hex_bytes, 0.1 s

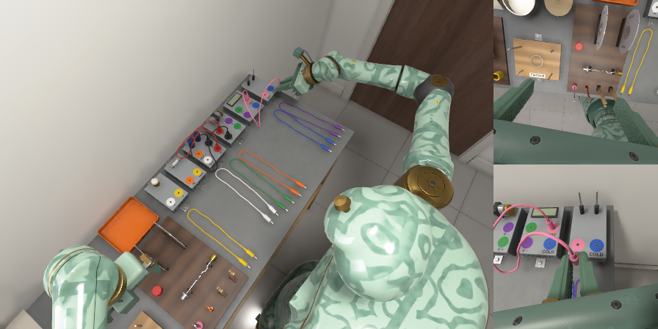R 127 867 752, -66 71 25, 35 -1 94, 11. L -223 660 54, 0 100 0, 67 0 74, 110. Base. Camera 974, 0 89 45, 100 0 0

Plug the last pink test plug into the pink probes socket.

800800800800800800FFF800800800800800800000800800800
